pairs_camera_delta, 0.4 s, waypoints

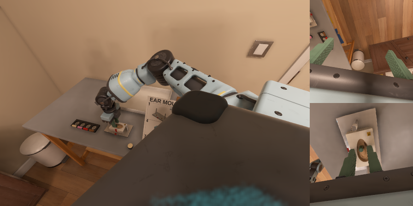R -232 120 693, 0 72 69, 26 -67 70, 24. L -430 56 158, 0 72 69, -68 51 -53, 110. Base. Head -47 44. Camera 1430, 0 -72 -69

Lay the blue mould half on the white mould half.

R: position x=+55 y=-61 z=-12 rotation rx=+0.1 ry=+0.0 rz=+0.0 grip=+52 | L: position x=+0 y=+0 z=+0 | base forward=+0 left=+0 turn_left=+0.0 | head pan=+0.1 tilt=+0.0
